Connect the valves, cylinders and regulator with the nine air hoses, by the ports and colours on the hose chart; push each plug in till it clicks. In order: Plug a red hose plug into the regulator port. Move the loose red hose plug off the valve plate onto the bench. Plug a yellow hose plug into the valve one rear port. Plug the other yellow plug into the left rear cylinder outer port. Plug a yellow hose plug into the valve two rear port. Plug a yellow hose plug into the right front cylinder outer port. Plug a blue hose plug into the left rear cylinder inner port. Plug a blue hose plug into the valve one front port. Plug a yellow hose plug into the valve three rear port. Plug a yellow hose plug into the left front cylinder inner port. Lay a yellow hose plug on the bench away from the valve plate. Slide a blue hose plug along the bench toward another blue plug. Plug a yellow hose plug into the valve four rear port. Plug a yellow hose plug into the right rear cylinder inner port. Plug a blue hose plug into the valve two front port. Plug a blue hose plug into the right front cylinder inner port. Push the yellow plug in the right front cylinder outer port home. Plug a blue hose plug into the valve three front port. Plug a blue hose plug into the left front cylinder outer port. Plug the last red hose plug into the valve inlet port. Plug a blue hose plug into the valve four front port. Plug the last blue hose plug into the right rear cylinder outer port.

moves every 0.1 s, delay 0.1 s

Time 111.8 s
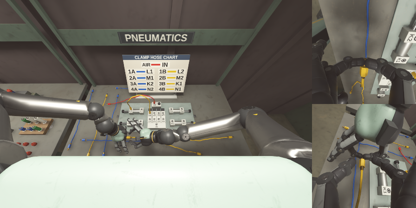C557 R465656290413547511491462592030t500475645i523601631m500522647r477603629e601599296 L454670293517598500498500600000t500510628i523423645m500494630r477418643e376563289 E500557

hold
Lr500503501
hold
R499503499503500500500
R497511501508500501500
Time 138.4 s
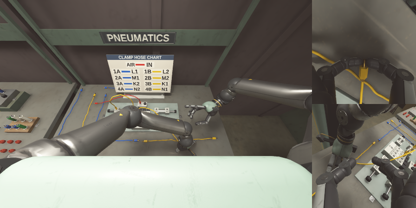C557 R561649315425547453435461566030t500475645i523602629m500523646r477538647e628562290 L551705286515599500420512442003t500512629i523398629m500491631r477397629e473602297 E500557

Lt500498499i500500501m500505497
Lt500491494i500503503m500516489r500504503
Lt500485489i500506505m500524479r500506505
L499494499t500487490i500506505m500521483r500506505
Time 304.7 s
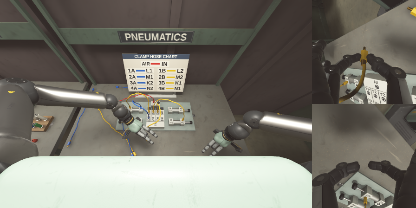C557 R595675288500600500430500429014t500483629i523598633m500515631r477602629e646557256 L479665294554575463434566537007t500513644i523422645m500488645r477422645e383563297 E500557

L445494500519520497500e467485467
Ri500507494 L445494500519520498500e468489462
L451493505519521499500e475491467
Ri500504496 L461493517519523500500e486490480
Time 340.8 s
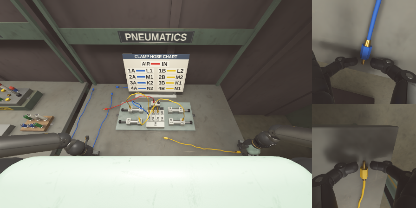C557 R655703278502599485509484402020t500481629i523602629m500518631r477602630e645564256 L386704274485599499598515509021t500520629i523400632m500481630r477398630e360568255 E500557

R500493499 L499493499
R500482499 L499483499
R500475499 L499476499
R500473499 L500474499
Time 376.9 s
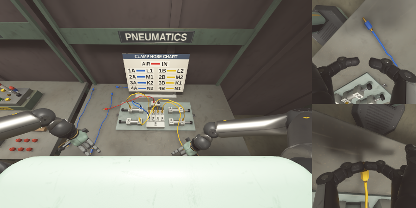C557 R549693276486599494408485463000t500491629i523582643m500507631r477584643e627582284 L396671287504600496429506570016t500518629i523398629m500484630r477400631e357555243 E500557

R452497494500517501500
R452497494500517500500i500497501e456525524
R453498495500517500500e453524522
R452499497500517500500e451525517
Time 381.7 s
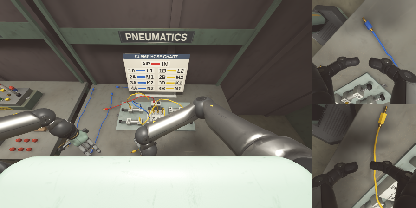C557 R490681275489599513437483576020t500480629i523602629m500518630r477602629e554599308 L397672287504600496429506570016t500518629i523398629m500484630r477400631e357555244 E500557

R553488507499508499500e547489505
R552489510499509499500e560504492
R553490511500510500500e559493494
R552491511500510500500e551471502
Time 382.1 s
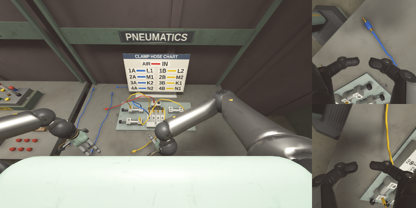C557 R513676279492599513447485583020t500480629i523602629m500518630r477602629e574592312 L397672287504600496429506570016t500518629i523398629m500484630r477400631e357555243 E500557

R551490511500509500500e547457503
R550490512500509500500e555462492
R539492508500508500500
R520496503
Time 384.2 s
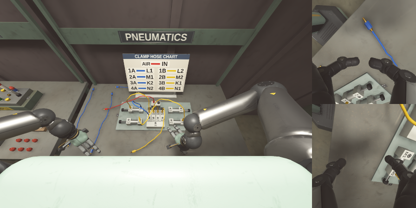C557 R537671285494599514461484591094t500446648i523602629m500558649r477602629e603576309 L396672287504600496429506570016t500518629i523398629m500484630r477400631e357555243 E500557

hold
hold
R496499498494493506500t500500499m500498500 L519504496500504500500
R490497498488486512500t500505500m500494500 L538509493500507500500
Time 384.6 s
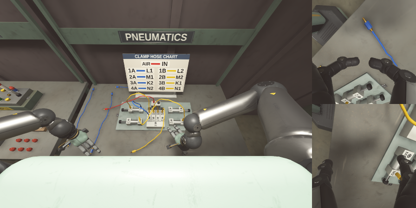C557 R537671285494599514461484591126t500426645i523602629m500574647r477602629e603576309 L396672287504600496429506570016t500518629i523398629m500484630r477400631e357555243 E500557

R488496500486483516500t500508500m500491500 L549510491500509501500e507510540
R487496500486483519500t500510500m500490500 L550510492501509501500e512512545
R485496500486482521500t500510500m500490500 L550512492501509500500e517516548
R484495500487482522500t500508500m500490500 L549513491500509499500
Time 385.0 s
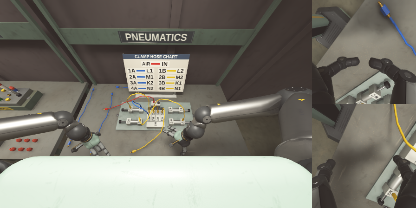C557 R530670284473596491443492582113t500433645i523602629m500564647r477602629e619573298 L415676284503600496438505578016t500518629i523398629m500484630r477400631e360560259 E500557

R483495500488483523500t500507500m500490500 L550513491500510499500
R484496500489484523500t500506500m500489500 L549512491500509500500
R485497499489485524500t500506499m500489499e493508504 L550512491500509500500e540527549
R485497499489486525500t500507499m500489499 L551512491500510500500e546527547
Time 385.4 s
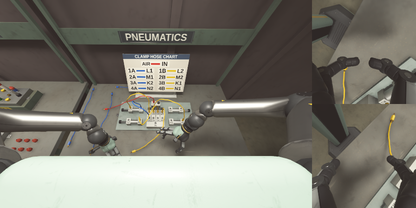C557 R523669284450579465428484567092t500442646i523602629m500552647r477602629e623574294 L436682280503600495449506586016t500518629i523398629m500484630r477400631e372570280 E500557

R485498499490487525500t500508499m500489500 L550512492501510500500e550528540
R484498498491488525500t500508500m500489501 L550512492501509499500e552526534
R488498498494492518500t500509500m500489500 L535508493500506499500e538518521
R494498498498497508500t500509500m500488500 L514503496e516508507
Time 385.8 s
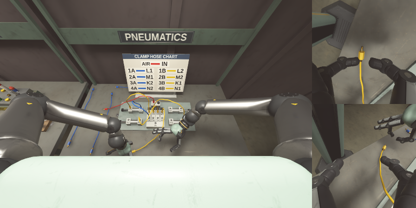C557 R516667283435550443425466556071t500450645i523602629m500539647r477602629e616579297 L458688277502600495462506592016t500518629i523398629m500484630r477400631e392582298 E500557

Rt500509500m500488500
R499499498500500500500t500509500m500495500 L499499498500500500500
Rt500510500m500495500
Rt500511500m500497500
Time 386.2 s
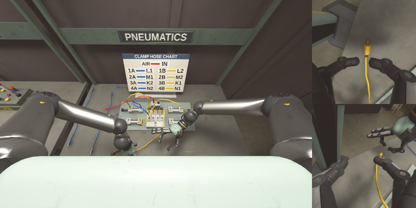C557 R514667283433544440426461554049t500459645i523602629m500526647r477602629e614581298 L462689276502600494464506593016t500518629i523398629m500484630r477400631e397584301 E500557

Rt500512500
Rt500502499m500497499
Rt500510497i500498502m500483494r500497503
R499499498t500502500i500501500m500499500r500501500
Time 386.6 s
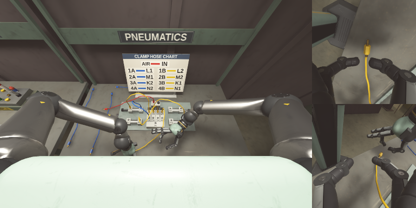C557 R514667283433544440426461554035t500470645i523602629m500523647r477602629e614581298 L462689276502600494464506593016t500518629i523398629m500484630r477400631e397584300 E500557

Rt500504501m500504502
Rt500500501m500509503r500501499
Rt500502501m500504501
Rt500502500
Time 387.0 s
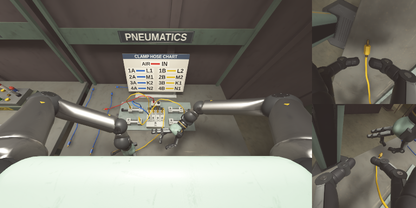C557 R514667283433544440426461554030t500474645i523603629m500522647r477602630e614581298 L462689276502600494464506593016t500518629i523398629m500484630r477400631e397584300 E500557

L498505499
L491522498500499500500
L487533496
L490527497
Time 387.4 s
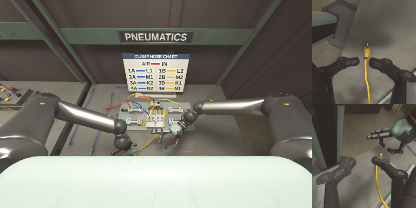C557 R514667283433544440426461554030t500475645i523603629m500523647r477601631e614581298 L460693276502600494463506593016t500518629i523398629m500484630r477400631e395586298 E500557

L495517498
R500500499 L499513499
L501511499
L501506499
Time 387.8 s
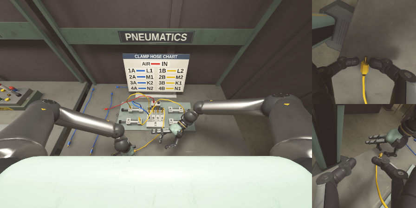C557 R514667283433544440426461554030t500475645i523603629m500523647r477601631e614581298 L458702276502600494463506593016t500518629i523398629m500484630r477400631e394590295 E500557

hold
hold
Rr500501499
Rr500494505
Rr500486510
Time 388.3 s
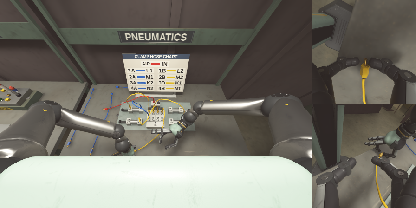C557 R514667283433544440426461554030t500475645i523603629m500523647r477601631e614581298 L458704276502600494463506593016t500518629i523398629m500484630r477400631e395591295 E500557

Rr500491507
Rr500485509
Rr500491505
Rr500493504
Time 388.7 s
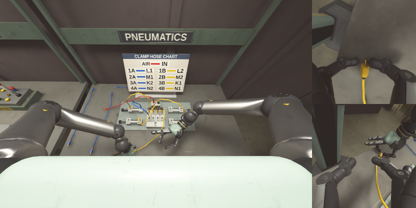C557 R514667283433544440426461554030t500475645i523603629m500523647r477586642e614581298 L458704276502600494463506593016t500518629i523398629m500484630r477400631e395591295 E500557

Rr500501500
hold
Rr500501499
Rr500497501
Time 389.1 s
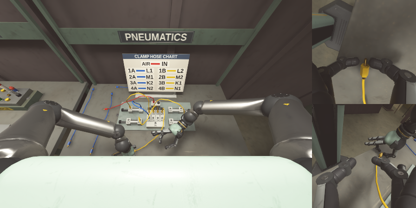C557 R514667283433544440426461554030t500475645i523603629m500523647r477579646e614581298 L458704276502600494463506593016t500518629i523398629m500484630r477400631e395591295 E500557

Rr500494502
Rr500493503 Lt500498500m500501500r500497498
Rr500493502 Lt500495500m500505500
Rr500493502
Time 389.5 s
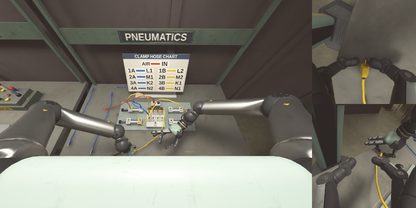C557 R514667283433544440426461554030t500475645i523603629m500523647r477573648e614581298 L458704276502600494463506593014t500517629i523398629m500485630r477399631e395591295 E500557

Rr500495501 Lt500495500m500505500
Rr500494501 Lt500496500m500505500
Rr500494501 Lt500496500m500505500
Rr500494501 Lt500496500m500505500
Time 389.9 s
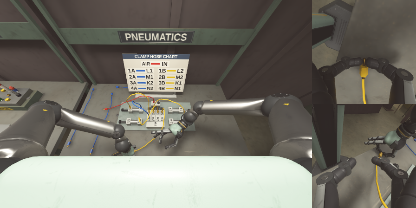C557 R514667283433544440426461554030t500475645i523603629m500523647r477564650e614581298 L458704276502600494463506593003t500512629i523398629m500491631r477398629e395591295 E500557

Rr500494500 Lt500498497i500501501m500505496r500501501
Rr500494500 Lt500491492i500504503m500516488r500505504
Rr500494500 Lt500484487i500506505m500525478r500506505
R497500499r500494500 L500498499t500483487i500506505m500525479r500506505
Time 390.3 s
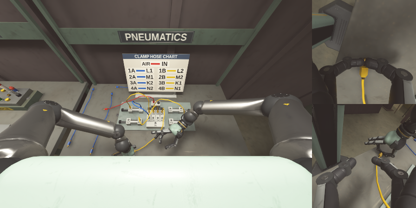C557 R514667283433544440426461554030t500475645i523603629m500523647r477557651e614581298 L458704276502600494463506593000t500510628i523400631m500494629r477400631e395591295 E500557

R481502500r500494499 L500490499500499500500i500506505m500526479r500506505
R464504501r500494499 L500481500501498500500t500483489i500506505r500506505
R455504501r500494499 L502476501502494499500i500507505r500507505e495489503
R454504502r500494499 L505475501504488498500i500506504m500526478r500507504e495490502
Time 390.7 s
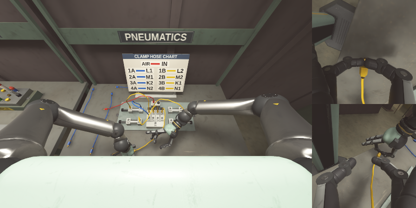C557 R504668283433544440425461554030t500475645i523603629m500523647r477549650e608584301 L458699276502600495461506592000t500509628i523407637m500493630r477407637e393589295 E500557

R455504501r500494498 L509476502506481498500
R456505501r500494498 L512479502507476497500i500504502m500527477r500505503
R457505501r500494498e463511511 L513482502507475496500i500504502r500507504
R460504501 L512483502507477495500i500504502
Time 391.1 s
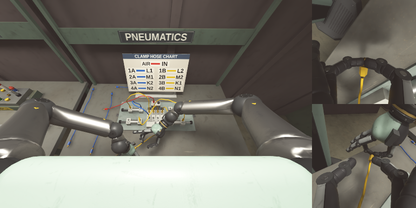C557 R484670284433544440425462554030t500475645i523603629m500523647r477541648e594591306 L462689277506600505435500576000t500509628i523413641m500493630r477414641e391586295 E500557

R475502501r500497499 L507489502505486497500i500505502r500504502
L503496500502495499500
Li500505502m500527476r500502501
hold
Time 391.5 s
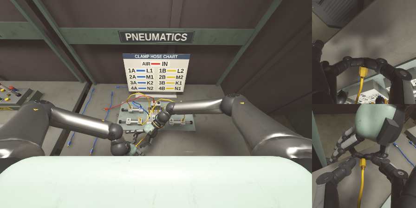C557 R475671284433544440425461554030t500475645i523603629m500523647r477538647e585594308 L465685278508599511423499563000t500509628i523419643m500493630r477419644e391588293 E500557

R501500499500500500500
hold
hold
R499503499495501494500
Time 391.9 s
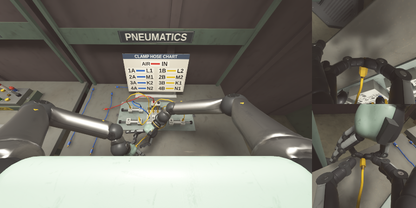C557 R475672284433544440425461554030t500475645i523603629m500523647r477538647e584594308 L465685278508599511423499564000t500509628i523421644m500493630r477420645e391588293 E500557

R496509499487503487500
R494512499482504483500
R493513498482504482500
R493513499483504481500
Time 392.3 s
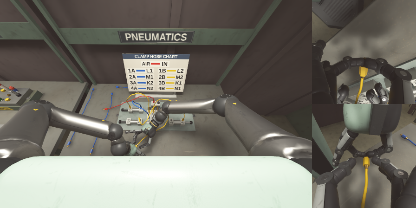C557 R473676284439544434423488563030t500475645i523603629m500523647r477538647e577596309 L465685278508599511423499564000t500509628i523421644m500493630r477421645e391588293 E500557

R493513498483504481500
R493513498484504480500
R494512498485504480500
R496508499489503486500
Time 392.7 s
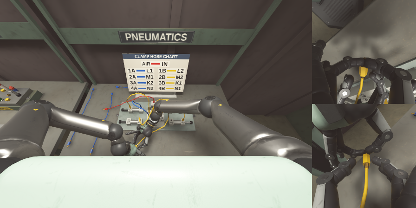C557 R471682284448544426429527565030t500475645i523603629m500523647r477538647e563599308 L465685278508599511423499564000t500509628i523421644m500493630r477421645e391588293 E500557

R498503499496501494500
R501500499
hold
hold
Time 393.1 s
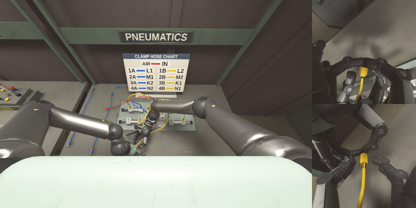C557 R470684284451543424433537564030t500475645i523603629m500523647r477538647e556599308 L465685278508599511423499564000t500509628i523421644m500493630r477421645e391588293 E500557

hold
hold
R501499499
hold
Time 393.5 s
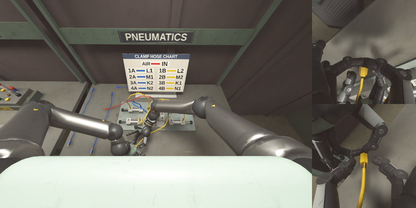C557 R470683284451543424433537564030t500475645i523603629m500523647r477538647e556599308 L465685278508599511423499564000t500509628i523421644m500493630r477421645e391588293 E500557

hold
Rm500499500r500510502
Rt500504500m500495500r500562485
Rt500508500m500492500r500563482
Rt500511500m500490500
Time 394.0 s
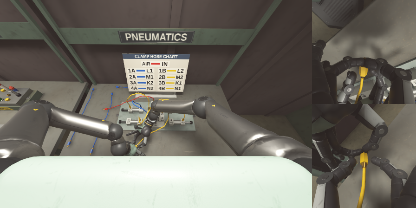C557 R470683284451543424433537564026t500477645i523603629m500520647r477574646e556599308 L465685278508599511423499564000t500509628i523421644m500493630r477421645e391588293 E500557

Rt500505500m500494500
Rt500505500m500495500
Rt500504498i500499501m500492497r500501499
Rt500514494i500496503m500477489r500498502
Rt500523488i500494505m500465478r500494505
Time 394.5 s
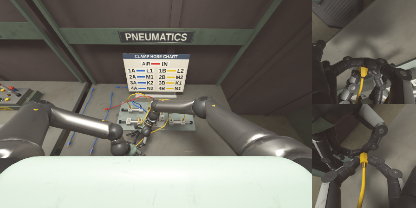C557 R470683284451543424433537565011t500485645i523603629m500513647r477602630e556599308 L465685278508599511423499564000t500509628i523421644m500493630r477421645e391588293 E500557

Ri500494505r500494505
Rt500523488i500494505m500466479r500494505
Rt500523488i500494505m500465478r500494505
Ri500493505m500464477r500494505
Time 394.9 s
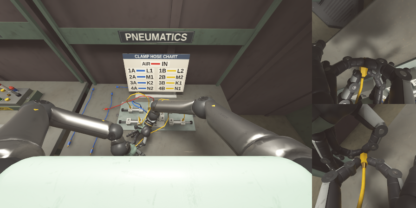C557 R470683284451543424433537565008t500486644i523596635m500512646r477596634e556599308 L465685278508599511423499564000t500509628i523421644m500493630r477421645e391588293 E500557

Ri500493505r500494504 Lt500486490i500501501m500525478
Lt500493496i500501500m500513492
Lt500501500i500500499m500501500
Li500499500m500499500
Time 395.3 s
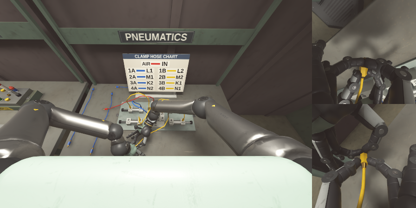C557 R470683284451543424433537565008t500486644i523589640m500512646r477587641e556599308 L465685278508599511423499564000t500509628i523422645m500493630r477421645e391588293 E500557

Li500499500
Lt500501500m500499500
Lt500502500m500499500
Lt500507500i500496498m500494500r500496498
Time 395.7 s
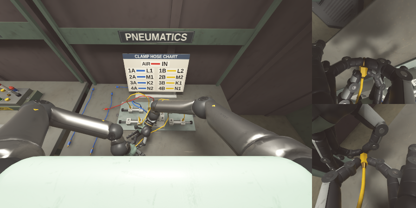C557 R470684284451543424433537565008t500486644i523588641m500512646r477585643e556599308 L465685278508599511423499564001t500510628i523421644m500491630r477421645e391588293 E500557

Lt500507500i500487493m500491500r500487492
Li500484491r500483489
Li500485490m500497500r500484489
Li500489492r500489492
